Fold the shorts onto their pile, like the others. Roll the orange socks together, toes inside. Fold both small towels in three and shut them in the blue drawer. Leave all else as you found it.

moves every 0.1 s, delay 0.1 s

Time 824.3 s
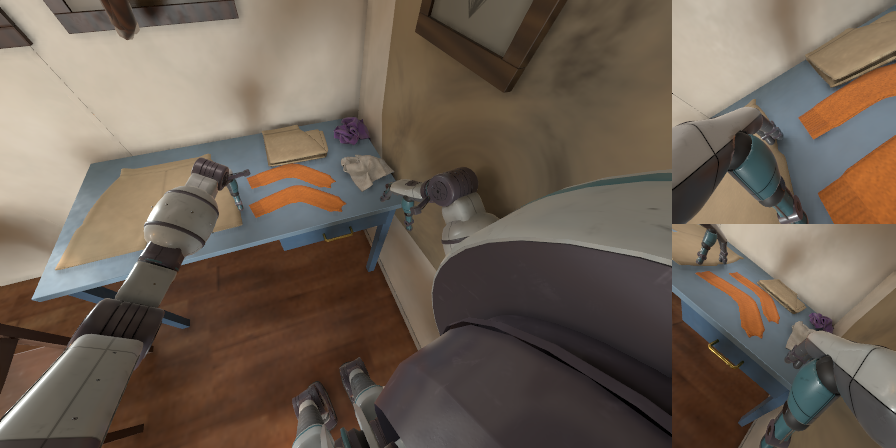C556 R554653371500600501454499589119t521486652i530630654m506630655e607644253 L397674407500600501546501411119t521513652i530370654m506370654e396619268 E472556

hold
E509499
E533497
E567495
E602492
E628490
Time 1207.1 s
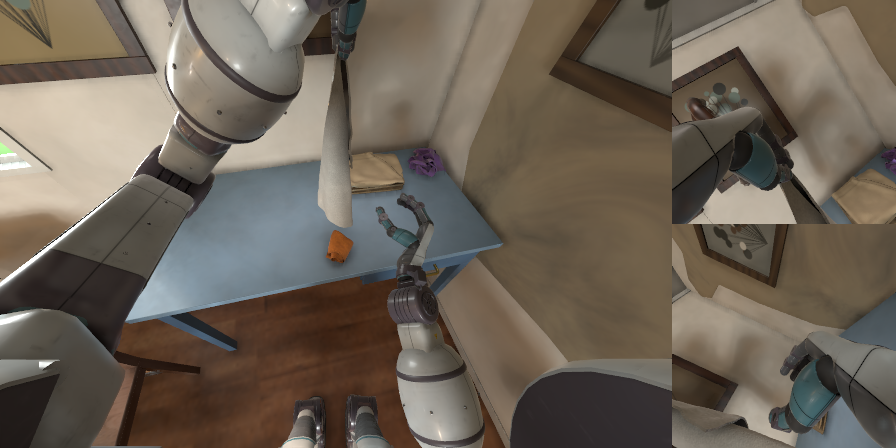C552 R540609354448482583585500553059t521518653i530597655m505598655e564651188 L505528382503585553496553416000t520453654i530441654m505437655e420575338 E500552

B489514520
B483523532
B478529541
B475532546
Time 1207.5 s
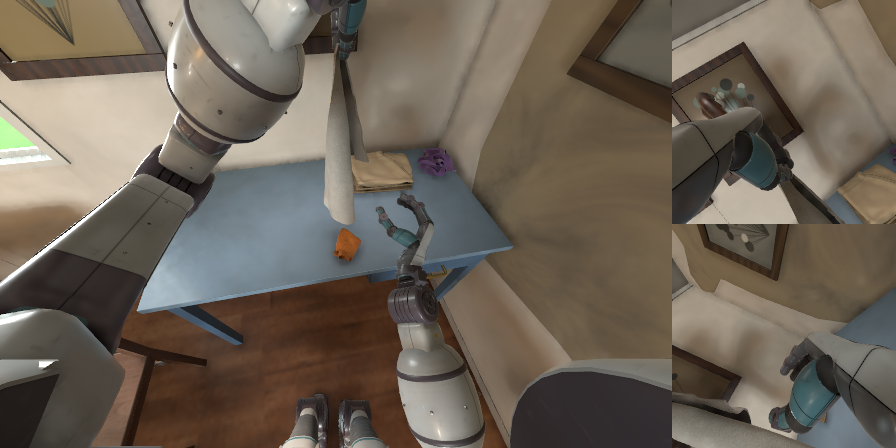C552 R539609354448482583585501553059t521518653i530597655m505598655e563651187 L505528382503585553496553415000t520453654i530441654m505437655e418575338 E500552

B475532547
L502500499 B477529543
B481523535
B487516524
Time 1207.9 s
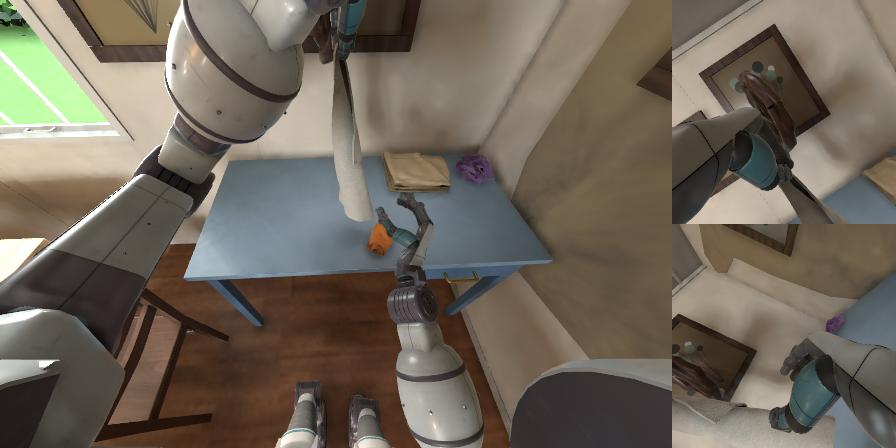C552 R540608355448482583585500553059t521518653i530597655m505598655e565651188 L505528382503585553496553416000t520453654i530441654m505437655e420575339 E500552

hold
hold
hold
hold
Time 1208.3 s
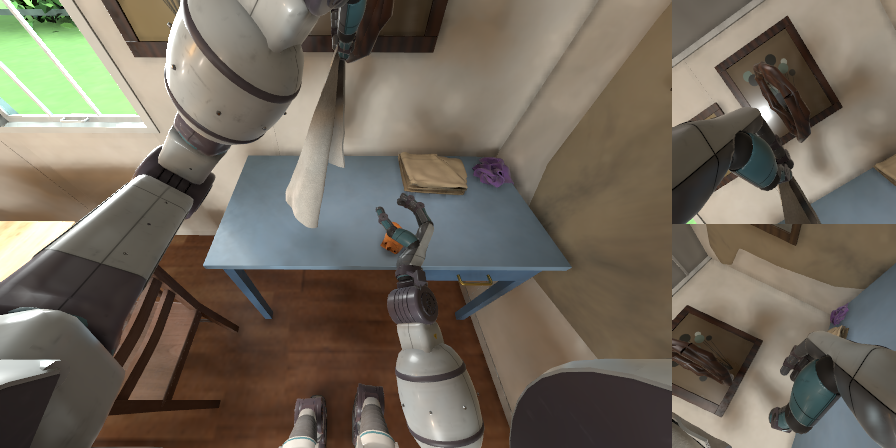C551 R540608355448482584585500553059t521518653i530597655m505598655e565651189 L505527382504584554496554416000t520453654i530441654m505437655e420575339 E500552

hold
hold
hold
hold
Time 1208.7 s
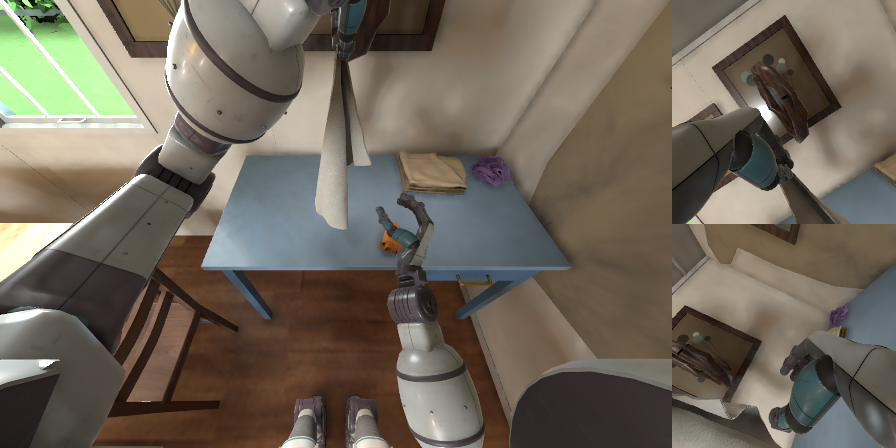C552 R540609354448482583585501553059t521518653i530597655m505598655e564651188 L505528382503585553496553415000t520453654i530441654m505437655e419575338 E500552

hold
hold
hold
hold
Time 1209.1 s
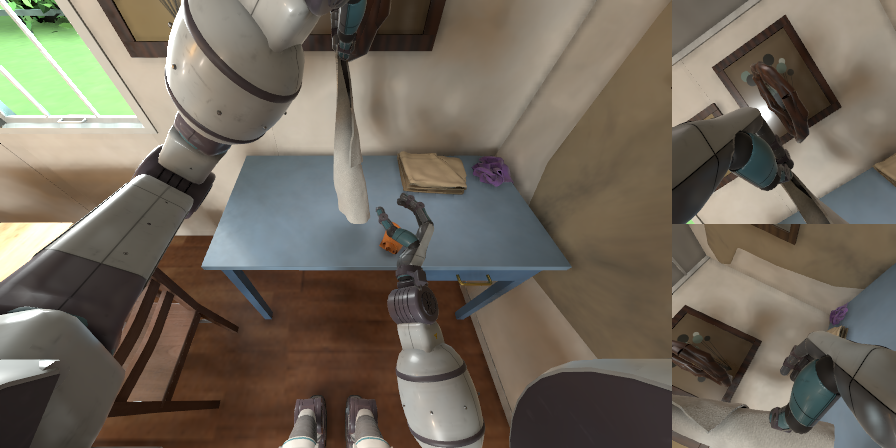C552 R540609354448482583585501553059t521518653i530597655m505598655e564651188 L505528382503585553496553415000t520453654i530441654m505437655e419575338 E500552

hold
hold
hold
hold
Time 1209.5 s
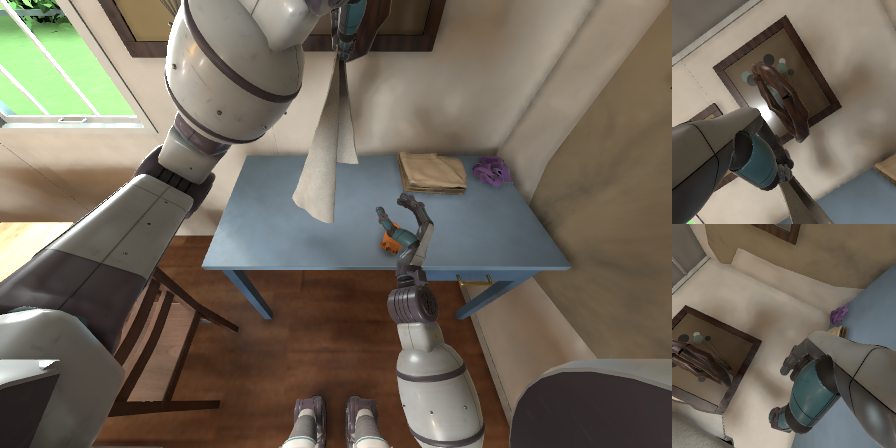C552 R540609354448482583585500553059t521518653i530597655m505598655e564651188 L505528382503585553496553416000t520453654i530441654m505437655e420575338 E500552

hold
hold
hold
hold
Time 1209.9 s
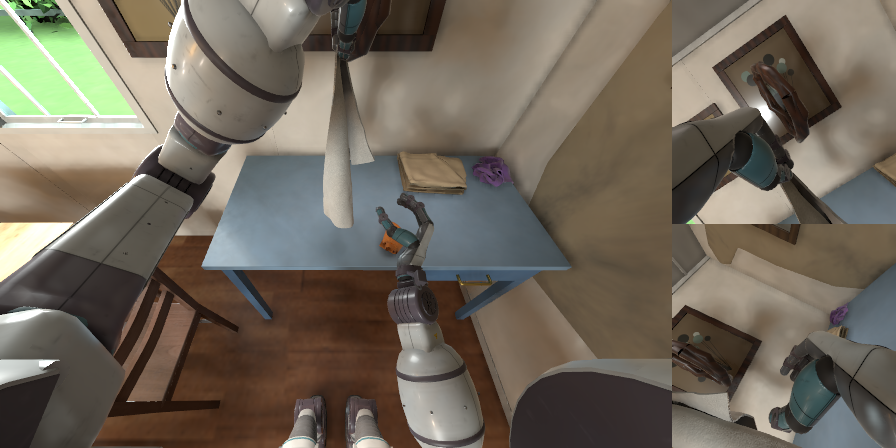C552 R540609354448482583585500553059t521518653i530597655m505598655e564651188 L505528382503585553496553416000t520453654i530441654m505437655e419575338 E500552

hold
hold
hold
hold
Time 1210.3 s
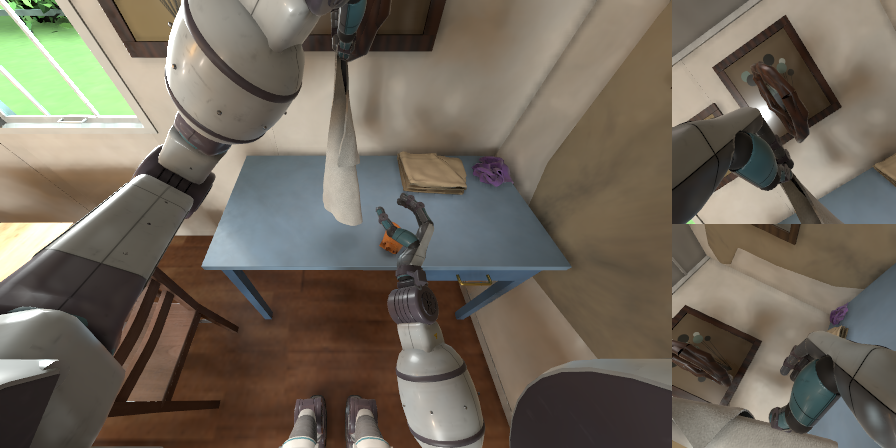C552 R540609354448482583585500553059t521518653i530597655m505598655e564651188 L505528382503585553496553416000t520453654i530441654m505437655e419575338 E500552

hold
hold
hold
hold
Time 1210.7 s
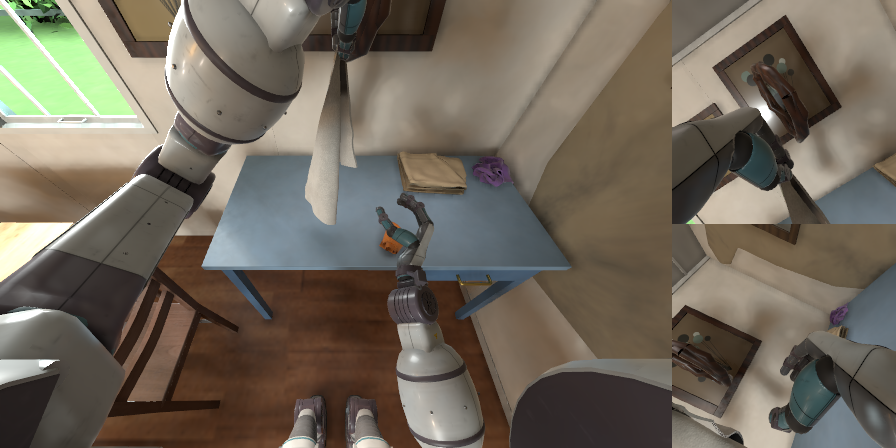C552 R540609354448482583585500553059t521518653i530597655m505598655e564651188 L505528382503585553496553416000t520453654i530441654m505437655e419575338 E500552

hold
hold
hold
hold
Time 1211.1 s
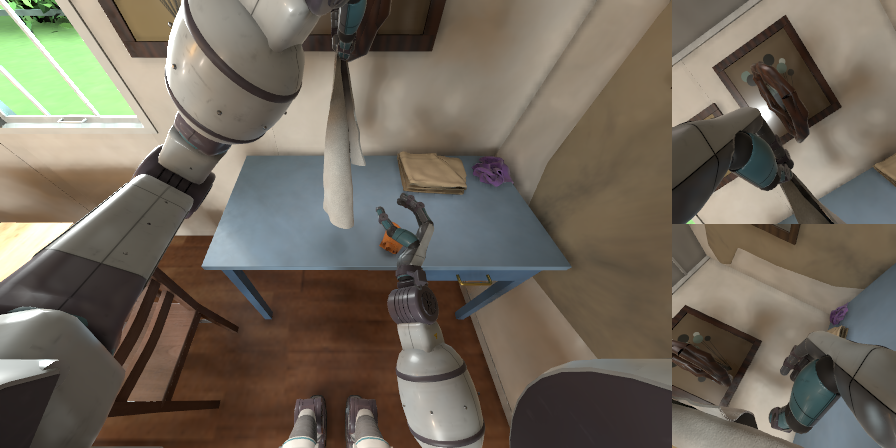C552 R540609354448482583585500553059t521518653i530597655m505598655e564651188 L505528382503585553496553416000t520453654i530441654m505437655e419575338 E500552

hold
hold
hold
hold
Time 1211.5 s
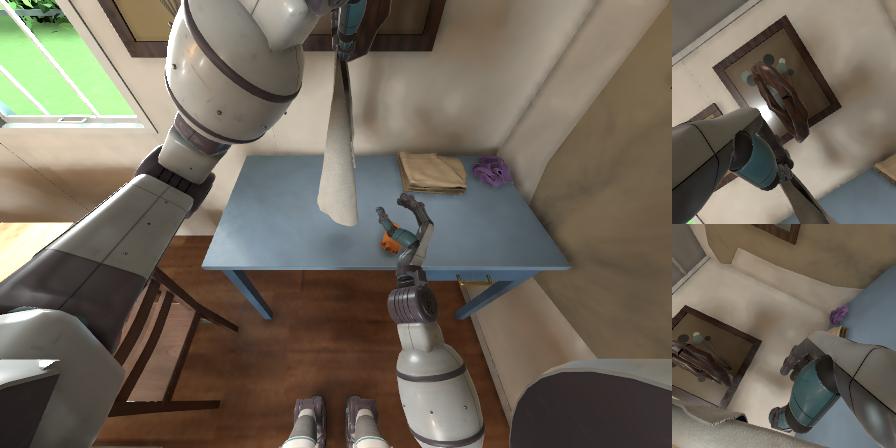C552 R540609354448482583585500553059t521518653i530597655m505598655e564651188 L505528382503585553496553416000t520453654i530441654m505437655e419575338 E500552

hold
hold
hold
hold
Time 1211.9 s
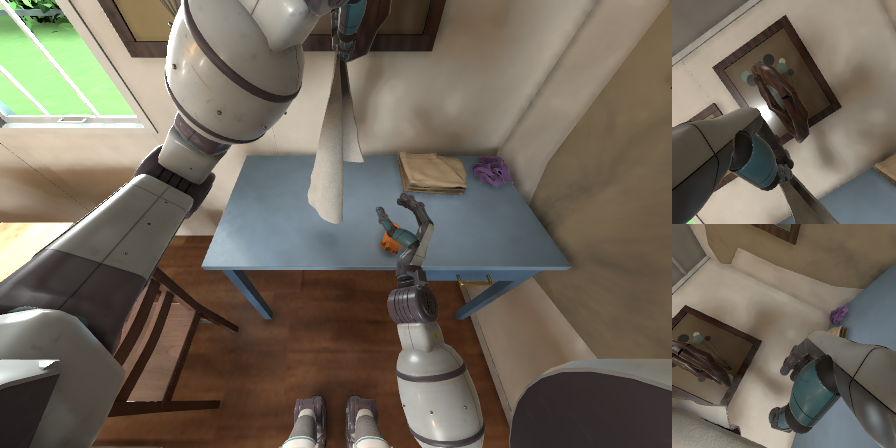C552 R540609354448482583585500553059t521518653i530597655m505598655e564651188 L505528382503585553496553416000t520453654i530441654m505437655e419575338 E500552

hold
hold
hold
hold
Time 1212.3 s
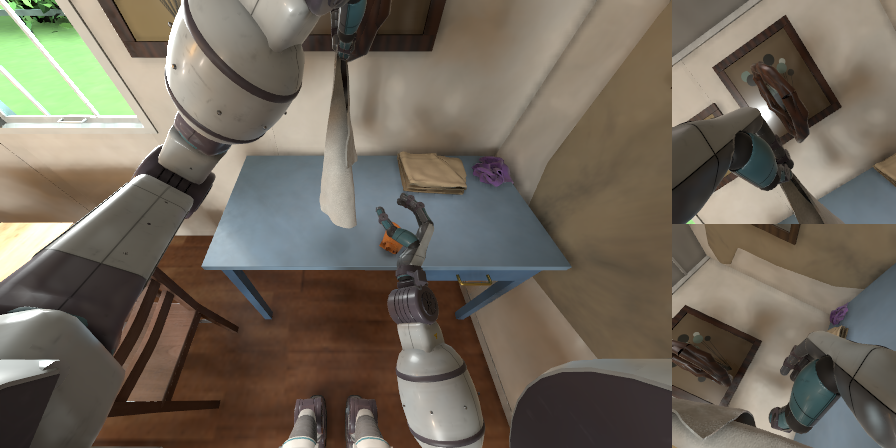C552 R540609354448482583585500553059t521518653i530597655m505598655e564651188 L505528382503585553496553416000t520453654i530441654m505437655e419575338 E500552

hold
hold
hold
hold
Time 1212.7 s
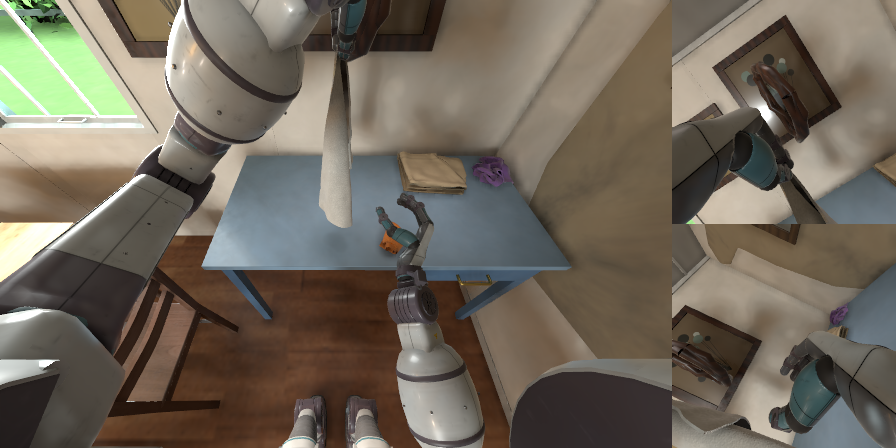C552 R540609354448482583585500553059t521518653i530597655m505598655e564651188 L505528382503585553496553416000t520453654i530441654m505437655e419575338 E500552

hold
hold
hold
hold
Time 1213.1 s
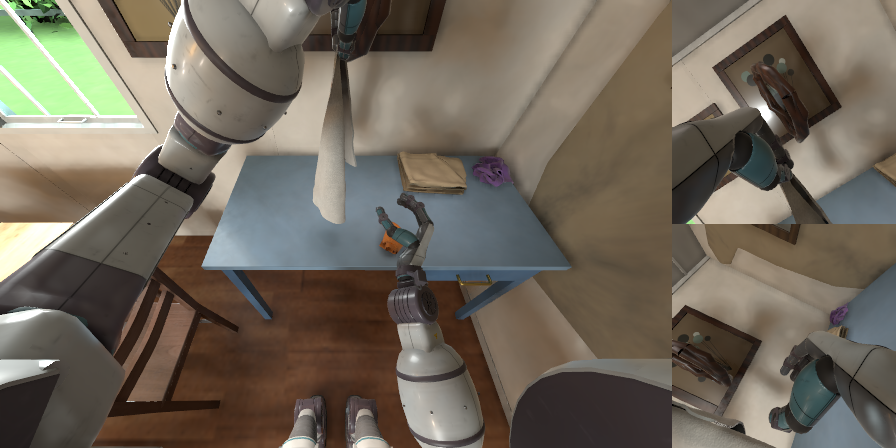C552 R540609354448482583585500553059t521518653i530597655m505598655e564651188 L505528382503585553496553416000t520453654i530441654m505437655e419575338 E500552

hold
hold
hold
hold
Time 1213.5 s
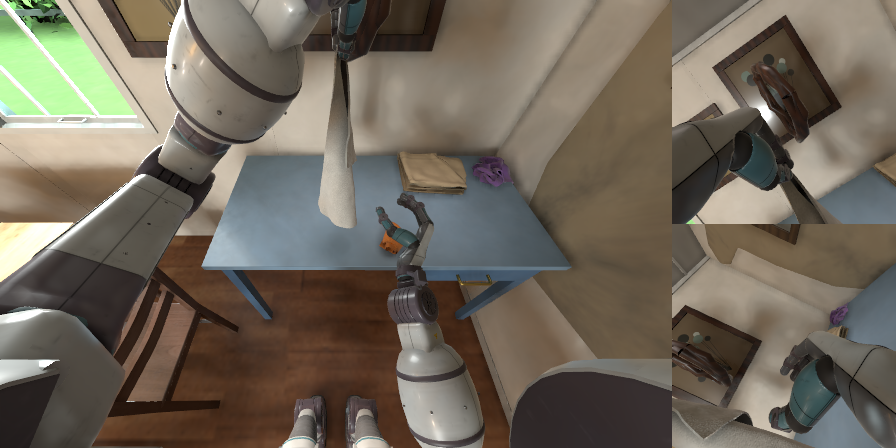C552 R540609354448482583585500553059t521518653i530597655m505598655e564651188 L505528382503585553496553416000t520453654i530441654m505437655e419575338 E500552

hold
hold
hold
hold
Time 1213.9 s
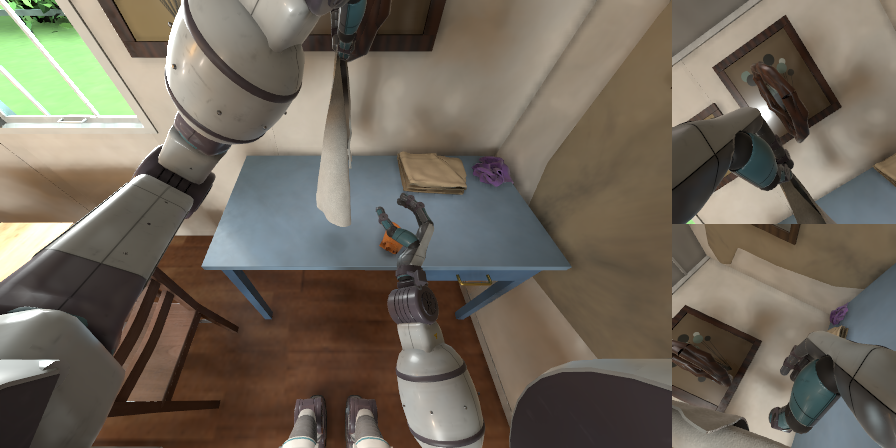C552 R540609354448482583585500553059t521518653i530597655m505598655e564651188 L505528382503585553496553416000t520453654i530441654m505437655e419575338 E500552

hold
hold
hold
hold
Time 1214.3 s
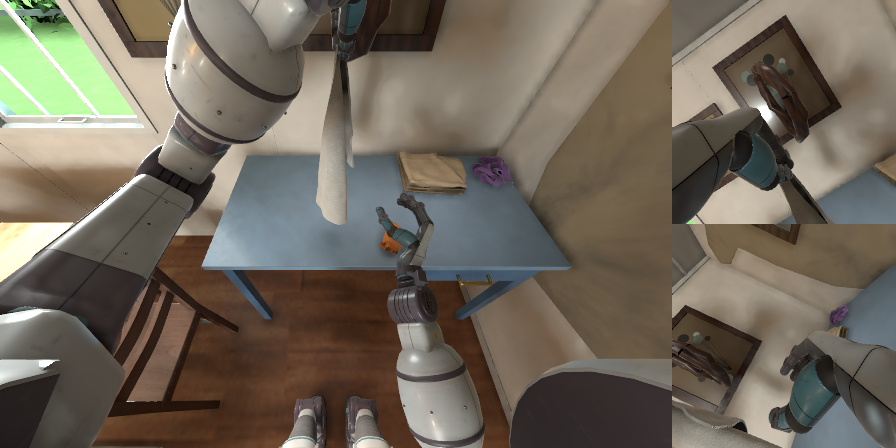C552 R540609354448482583585500553059t521518653i530597655m505598655e564651188 L505528382503585553496553416000t520453654i530441654m505437655e419575338 E500552

hold
hold
hold
hold
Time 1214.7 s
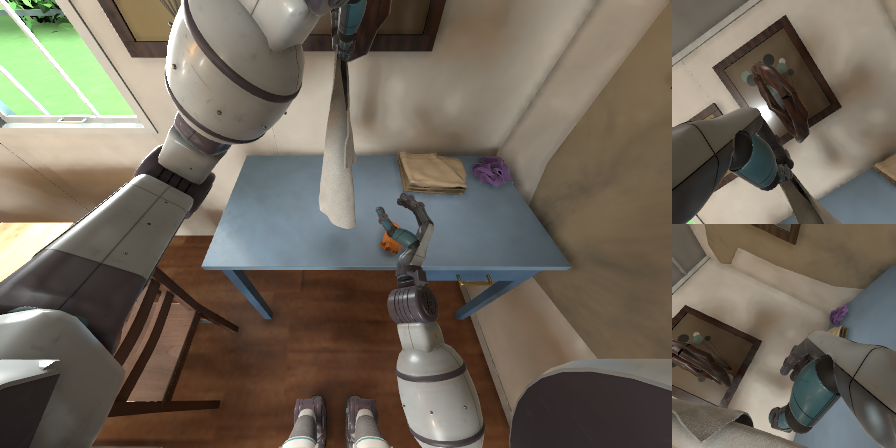C552 R540609354448482583585500553059t521518653i530597655m505598655e564651188 L505528382503585553496553416000t520453654i530441654m505437655e419575338 E500552

hold
hold
hold
hold
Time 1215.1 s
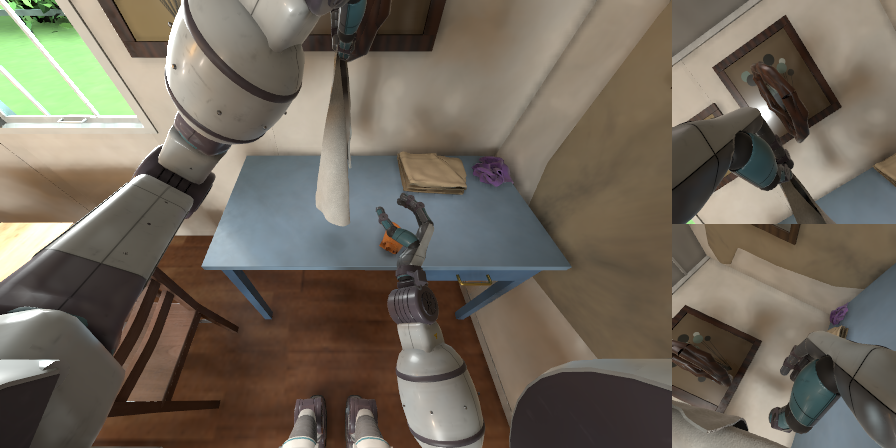C552 R540609354448482583585500553059t521518653i530597655m505598655e564651188 L505528382503585553496553416000t520453654i530441654m505437655e419575338 E500552

hold
hold
hold
hold
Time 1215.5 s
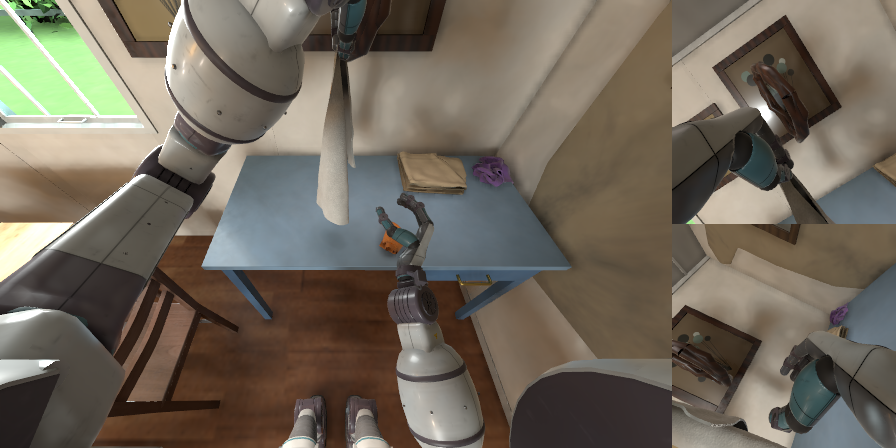C552 R540609354448482583585500553059t521518653i530597655m505598655e564651188 L505528382503585553496553416000t520453654i530441654m505437655e419575338 E500552

hold
hold
hold
hold
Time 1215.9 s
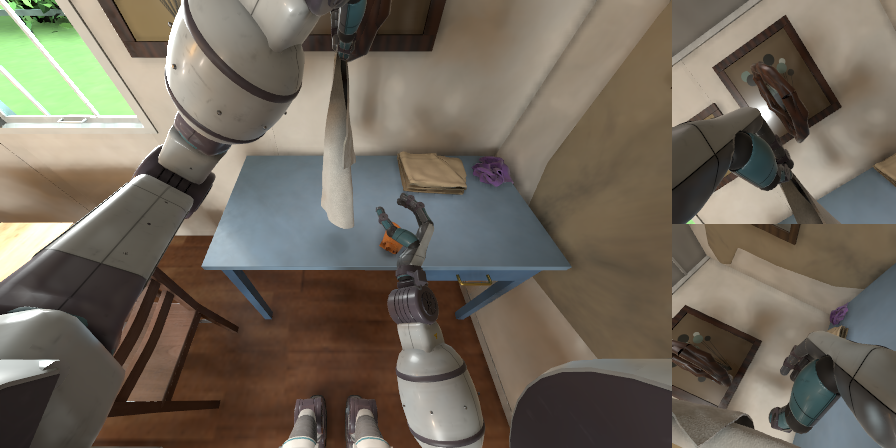C552 R540609354448482583585500553059t521518653i530597655m505598655e564651188 L505528382503585553496553416000t520453654i530441654m505437655e419575338 E500552

hold
hold
hold
hold
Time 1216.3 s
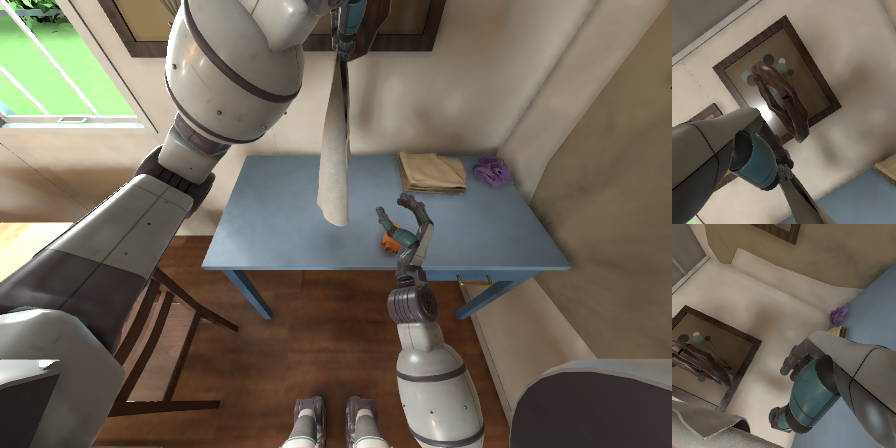C552 R540609354448482583585500553059t521518653i530597655m505598655e564651188 L505528382503585553496553416000t520453654i530441654m505437655e419575338 E500552

hold
hold
hold
hold
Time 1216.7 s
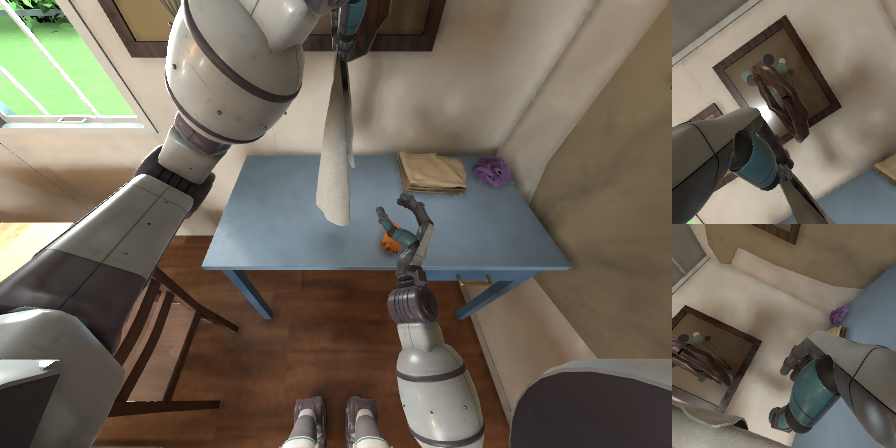C552 R540609354448482583585500553059t521518653i530597655m505598655e564651188 L505528382503585553496553416000t520453654i530441654m505437655e419575338 E500552

hold
hold
hold
hold
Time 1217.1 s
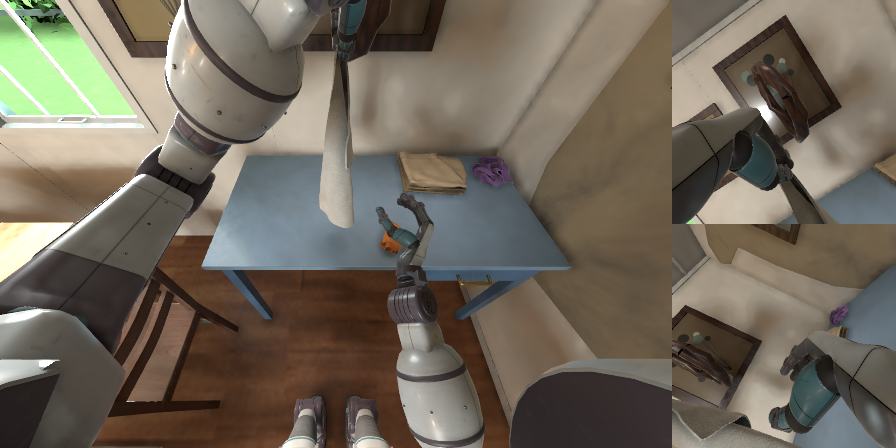C552 R540609354448482583585500553059t521518653i530597655m505598655e564651188 L505528382503585553496553416000t520453654i530441654m505437655e419575338 E500552

hold
hold
hold
R497498500501501500500
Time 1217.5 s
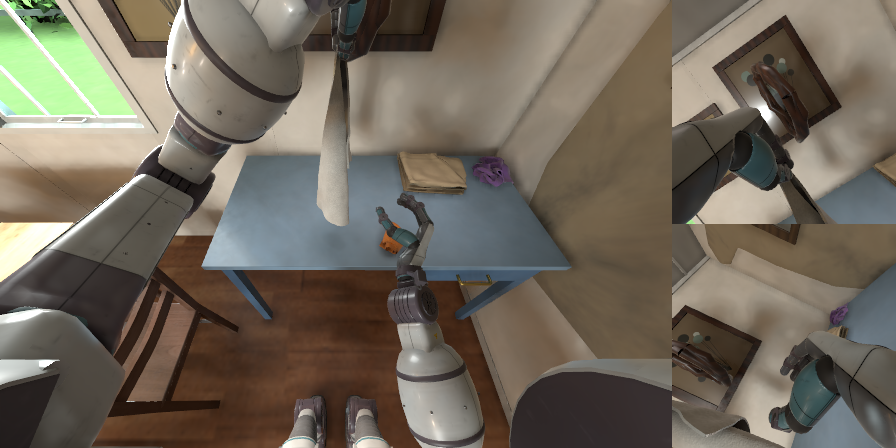C552 R540609354448482583585500553059t521518653i530597655m505598655e564651188 L505528382503585553496553416000t520453654i530441654m505437655e419575338 E500552

R494496501501502500500 L499500499501500500500
R494496501e494501502
Re514501505
Re527500506
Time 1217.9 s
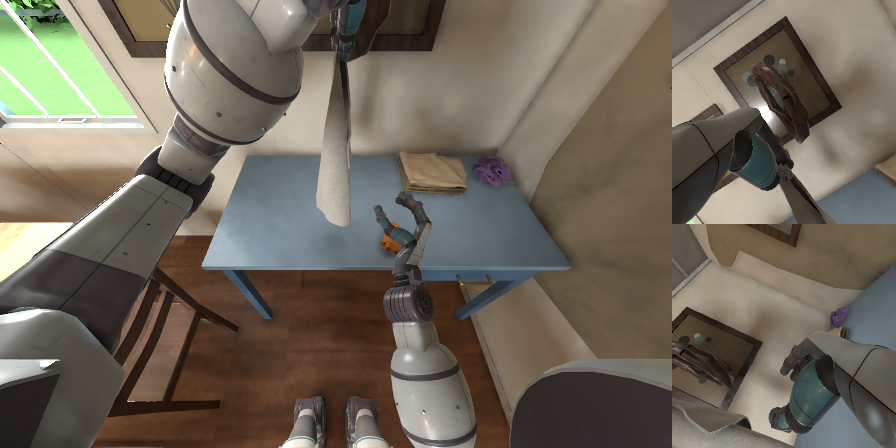C552 R538608355449482584586500552059t521518653i530597655m505598655e560652189 L505528382503584554496554416000t520453654i530441654m505437655e419575338 E500552

Re532499507
R501499500e533498509 L501498500
Re535497510
R499502499500500500500e536497511
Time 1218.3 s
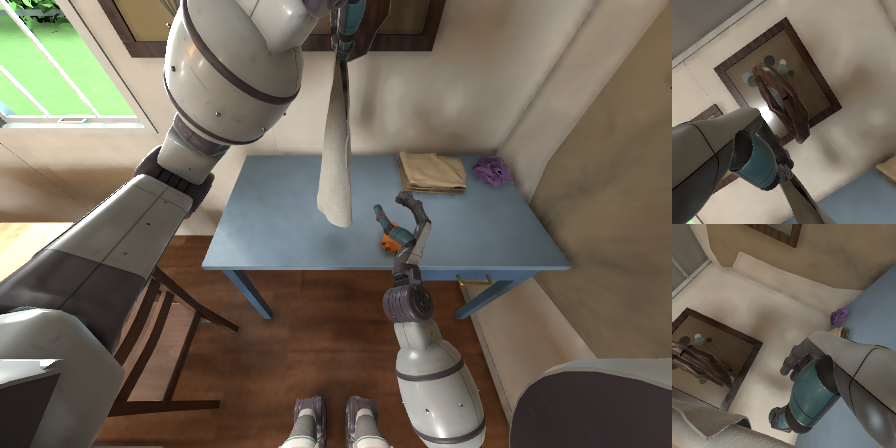C552 R538607355449481584586500552059t521518653i530597655m505598655e571652191 L505527382503584554496554416000t520453654i530441654m505437655e419575338 E500552

Re536496513
R499500501t500499500i500501500e532496514
R494499501501502500500e509500510 L500503501
R488501501501504501500e483505504 L498511502
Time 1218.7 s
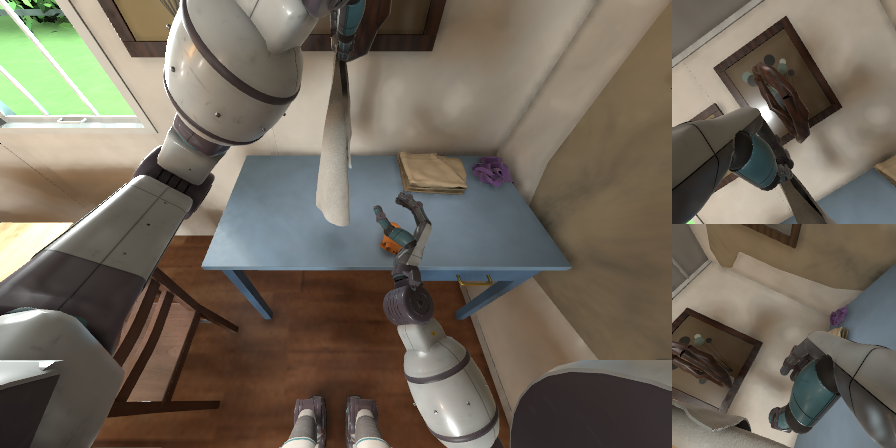C552 R538607354449481584586500551059t521518653i530598655m505598655e585650196 L505527382503584554496554416000t520453654i530441654m505437655e419575338 E500552

R481499500502505501500e465508502 L496515503
R478498501503506501500m501501500e462509502 L494515504
R478500501503506501500e470507507 L495516504
R480500502503507501500m500501500e474506509 L497515504501500500500
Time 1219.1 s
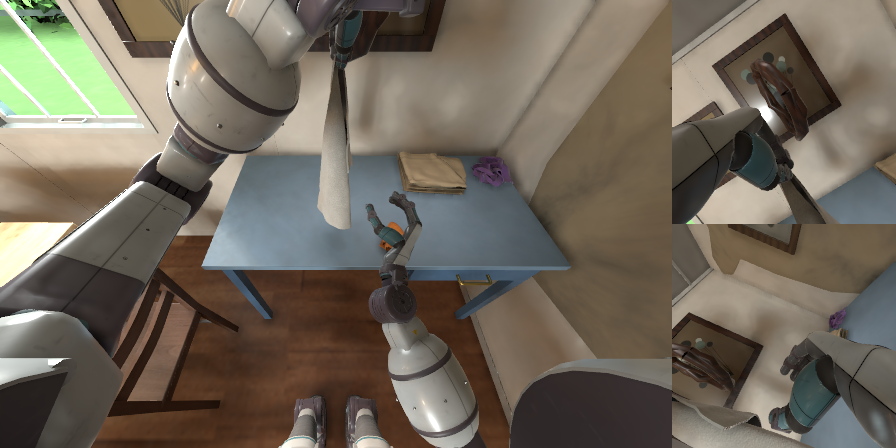C552 R532607355455479587589500546060t521518653i530598655m505598655e575653197 L504533383503584554496554416000t520453654i530441654m505437655e417579336 E500552

R481500502503506501500e471505507 L499514504
R481500501502506501500t500499500i500501500e462504501 L498516504t502488497i500505498
R487500501e471502499 L496515503t503487496i500506498m501505498
L495511502t503485495i500507497m501506497
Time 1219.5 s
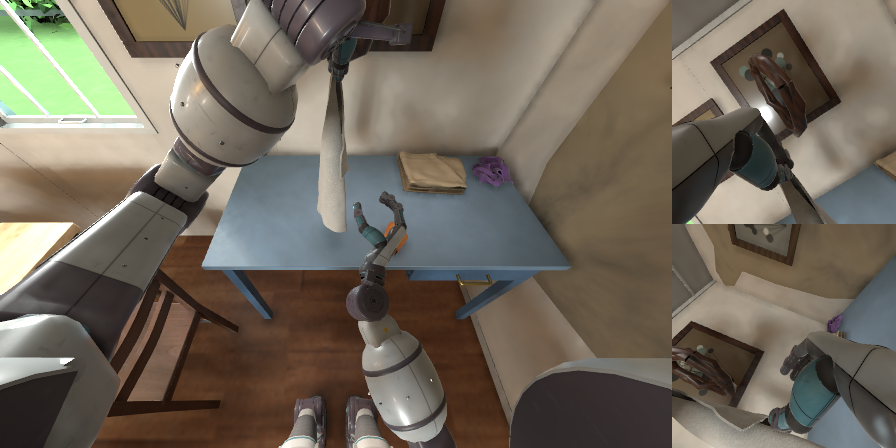C552 R524607356464475590593499537061t521518653i530598655m506599655e562655199 L503539385503584554496554416000t520453654i530441654m505437655e413584333 E500552

R500501500500500500500 L498508502t503484495i499508497
Lt503482494i499508497
R501500500 L502500500t503481494i499508497m500507497
Lm500507496
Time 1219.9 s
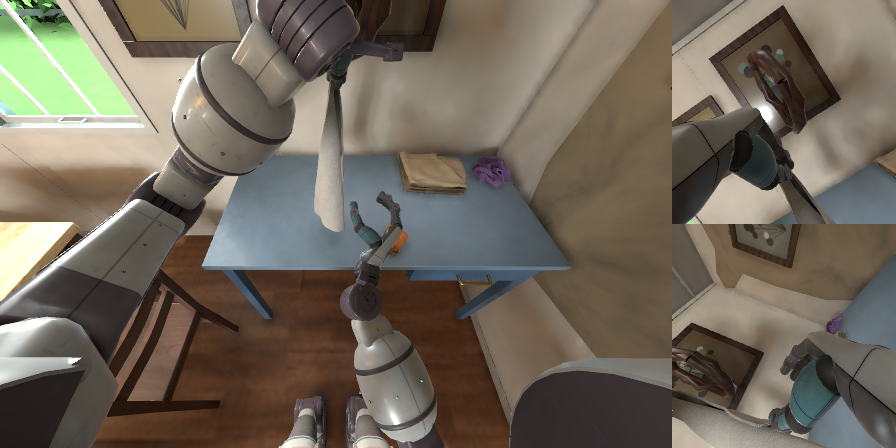C552 R523607356465474590593500536062t521517653i530599655m506599655e559655199 L502542386503584555496555416000t520453654i530442653m506437655e411586332 E500552

hold
hold
hold
L501502501
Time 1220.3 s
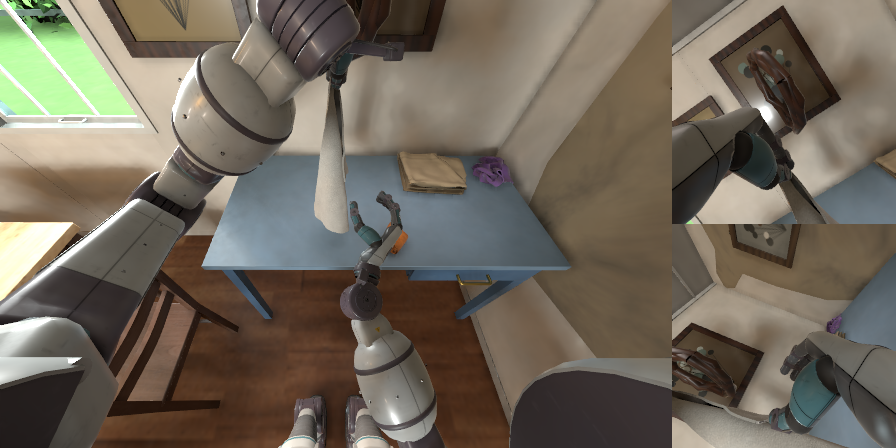C552 R523607356465474590593500536062t521517653i530599655m506599655e559655199 L502542386503584555496555416000t519452654i531442653m505437655e412586332 E500552

L501503501
L501503501
hold
hold
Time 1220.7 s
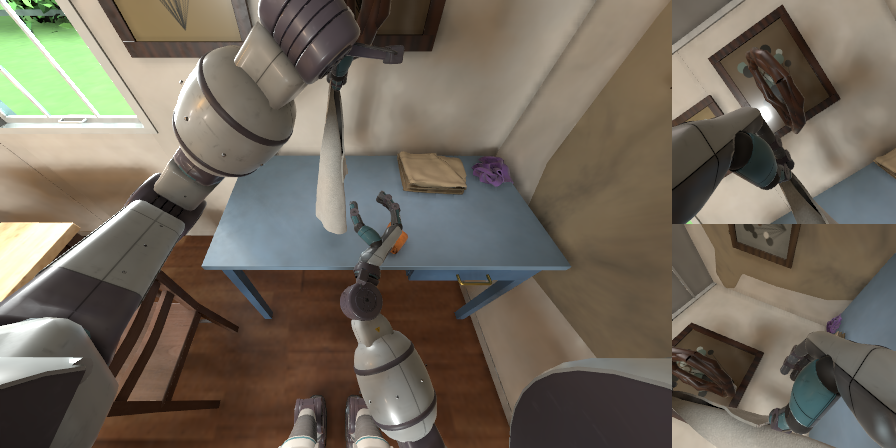C552 R523607356465474590593500536062t521517653i530599655m506599655e559655199 L502543386503584555496555416000t519452654i531442653m505437655e411587331 E500552

hold
hold
hold
hold
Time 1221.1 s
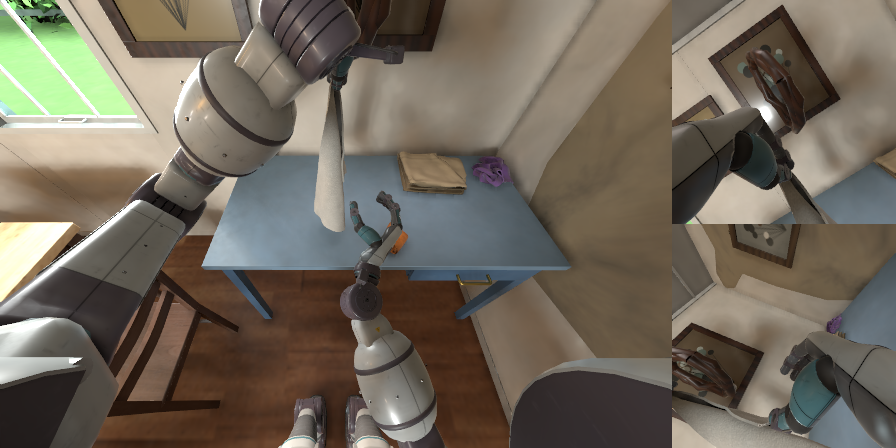C552 R523607356465474590593500536062t521517653i530599655m506599655e559655199 L502543386503584555496555416000t519452654i531442653m505437655e411587331 E500552

hold
hold
hold
hold
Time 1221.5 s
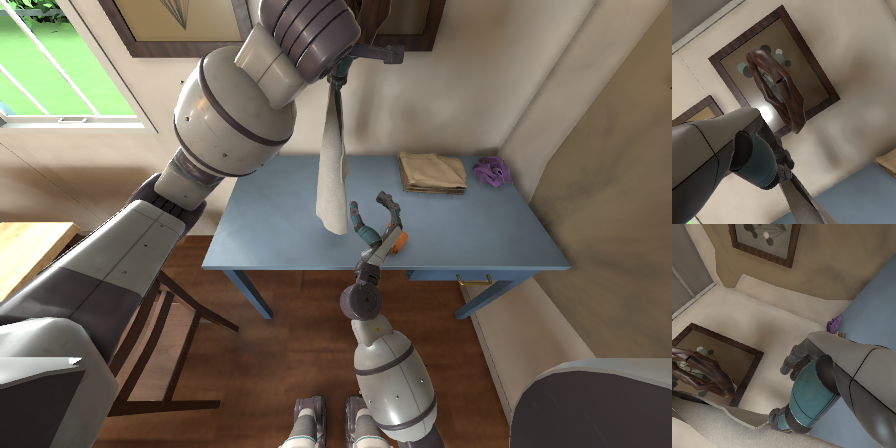C552 R523607356465474590593500536062t521517653i530599655m506599655e559655199 L502543386503584555496555416000t519452654i531442653m505437655e411587331 E500552

hold
hold
hold
hold
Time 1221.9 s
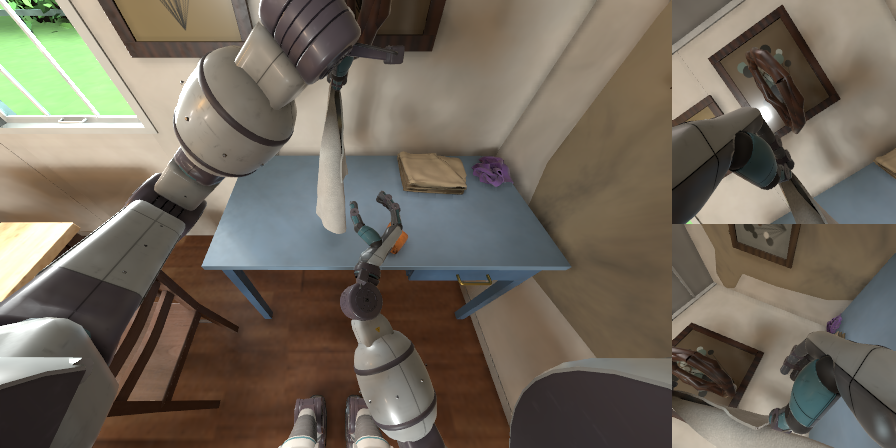C552 R523607356465474590593500536062t521517653i530599655m506599655e559655199 L502543386503584555496555416000t519452654i531442653m505437655e411587331 E500552

hold
hold
hold
hold
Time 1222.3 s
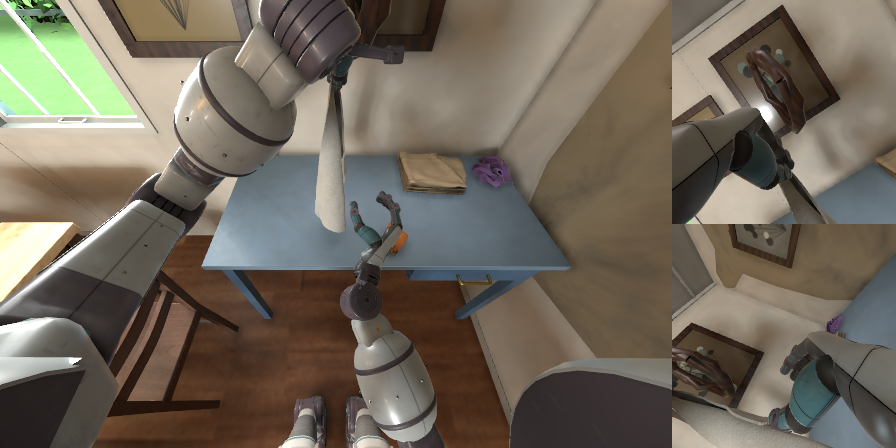C552 R523607356465474590593500536062t521517653i530599655m506599655e559655199 L502543386503584555496555416000t519452654i531442653m505437655e411587331 E500552

hold
hold
hold
hold
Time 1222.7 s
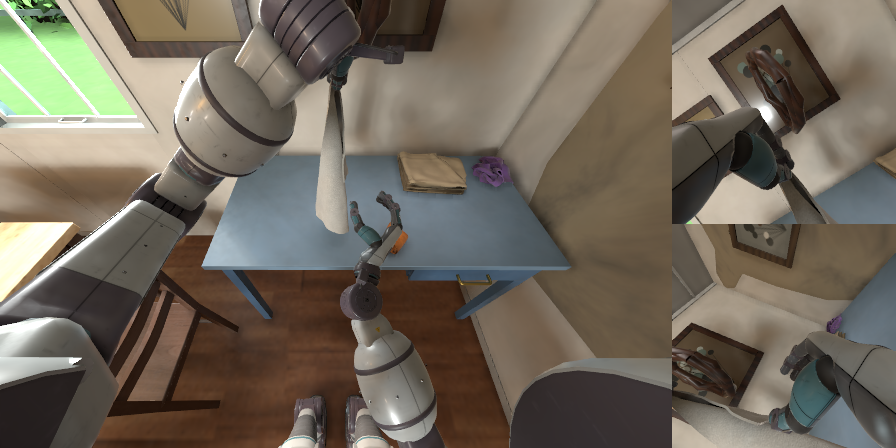C552 R523607356465474590593500536062t521517653i530599655m506599655e559655199 L502543386503584555496555416000t519452654i531442653m505437655e411587331 E500552

hold
hold
hold
hold
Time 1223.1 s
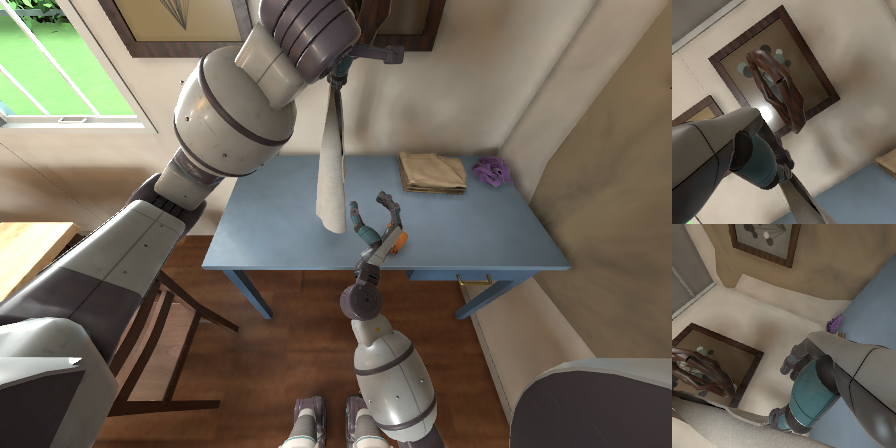C552 R523607356465474590593500536062t521517653i530599655m506599655e559655199 L502543386503584555496555416000t519452654i531442653m505438655e411587331 E500552

hold
hold
hold
hold
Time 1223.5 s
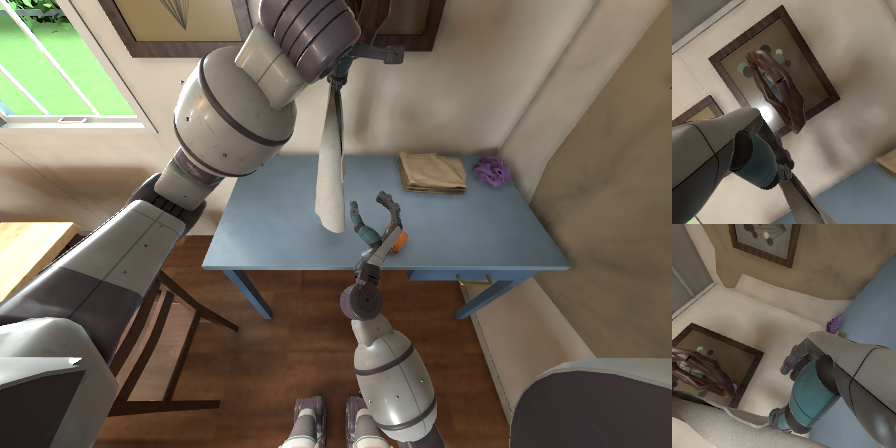C552 R523607356465474590593500536062t521517653i530599655m506599655e559655199 L502543386503584555496555416000t519452654i531442653m505438655e411587331 E500552

hold
hold
hold
hold
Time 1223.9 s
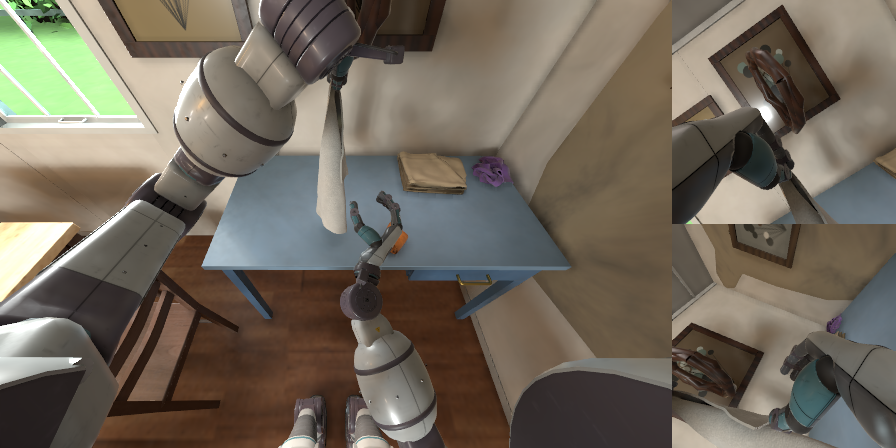C552 R523607356465474590593500536062t521517653i530599655m506599655e559655199 L502543386503584555496555416000t519452654i531442653m505438655e411587331 E500552

hold
hold
R489493502498502497500t500501500i500499500m500499500e502503514
R478485505495504495500t500502500i500498500m500498500e503506528
R473481509494505493500t500503500m500499500e499508537
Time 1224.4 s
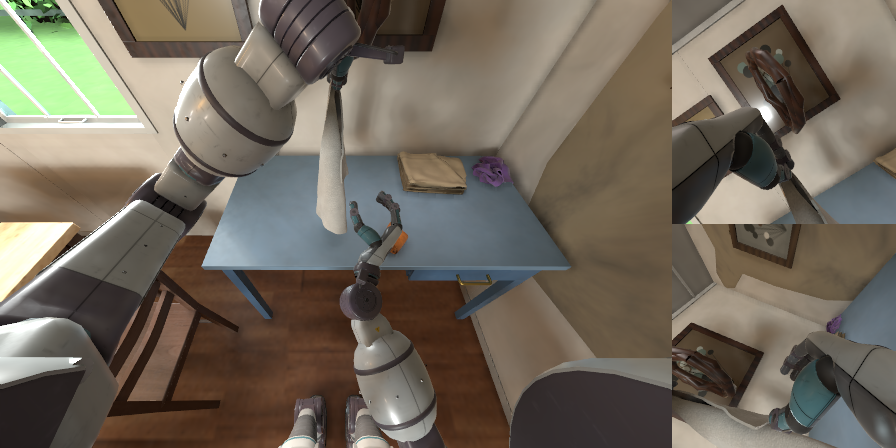C552 R522606356465476591594499535061t521517653i530599655m506599655e560655200 L502543386503584555496555416000t519452654i531442653m505438655e411587331 E500552

R475482510494505493500t501507500i500496500m500498500e495506537
R478485510493505493500t500501500i500499500m500499500e494505536
R481484510494505493500t500503500i500497500m500498500e496504538
R485489510494505493500t500499500i500499500e499503537
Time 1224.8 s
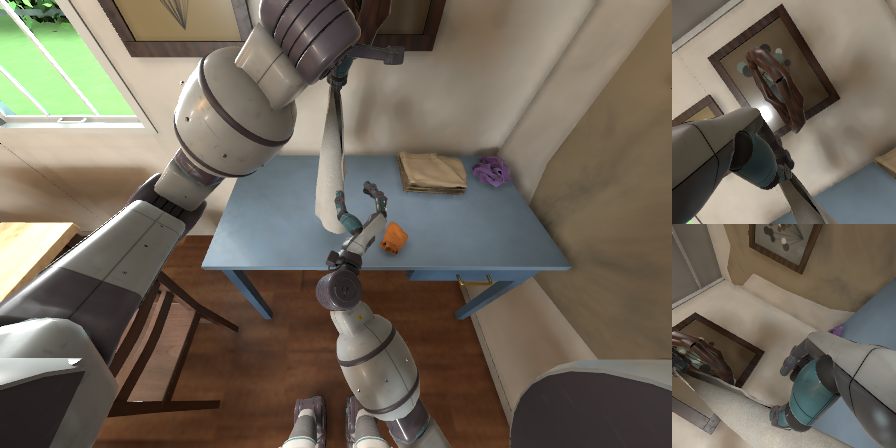C552 R513601359470485594595494529055t522521653i530596655m506597655e558658215 L502544386503584554496554416000t519452654i531442653m505438655e412587331 E500552

R490492510494504493500e502502534
R495494507496503495500e502501523
R498498503498501498500
hold
